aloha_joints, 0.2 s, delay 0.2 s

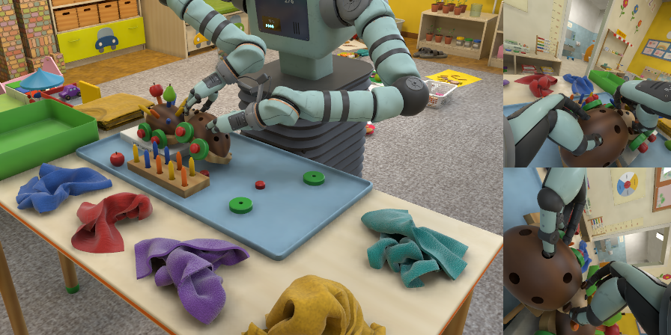R joints 111 13 -101 94 110 -132 152, 479 7 128, 7 -52 -85, 98 -12 16, 24, tips 12 13 104, 13 61 105, 5 38 53. L joints 39 55 -37 106 108 -42 46, 490 96 117, -30 -82 -48, -95 29 11, 12, tips 13 -22 104, 14 -56 105, 6 -37 53. Torso joints 191. Base. Camera 1280 909 609, -66 -58 -47, -66 75 -1
[0.675, 0.967, -0.641, 1.849, 1.879, -0.741, 0.803, 0.15, 0.013, -0.022, 0.104, 0.014, -0.056, 0.105, 0.006, -0.037, 0.053, 1.934, 0.231, -1.757, 1.642, 1.918, -2.298, 2.657, 0.29, 0.012, 0.013, 0.104, 0.013, 0.061, 0.105, 0.005, 0.038, 0.053, 0.191, 0.000, 0.000, 0.000]

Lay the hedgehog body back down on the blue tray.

[0.617, 0.958, -0.576, 1.838, 2.000, -0.752, 0.697, 0.00, 0.013, -0.046, 0.095, 0.017, -0.029, 0.093, 0.006, -0.037, 0.053, 1.980, 0.170, -1.768, 1.572, 2.000, -2.332, 2.630, 0.30, 0.013, 0.014, 0.105, 0.013, 0.065, 0.105, 0.005, 0.037, 0.060, 0.191, 0.000, 0.000, 0.000]
